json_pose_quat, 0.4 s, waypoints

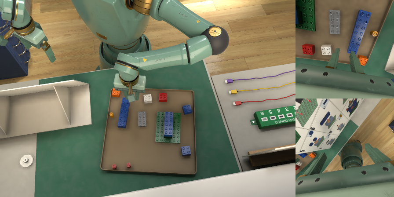R 475 -5 218, 0 0 -100, 0 -100 0, 110. L 395 334 67, 1 0 -100, 41 -91 0, 29. Base. Camera 790 671 978, -40 -27 -88, -52 86 -2
{"right": {"position": [0.475, -0.005, 0.218], "rotation": [0.000, -1.000, 0.000, 0.001], "gripper": 0.110}, "left": {"position": [0.395, 0.334, 0.067], "rotation": [0.001, 0.978, 0.211, 0.005], "gripper": 0.029}, "base": [0.000, 0.000, 0.000]}

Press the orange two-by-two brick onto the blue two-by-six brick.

{"right": {"position": [0.475, -0.005, 0.217]}, "left": {"position": [0.385, 0.249, 0.057], "rotation": [0.006, 0.980, 0.200, 0.000]}}
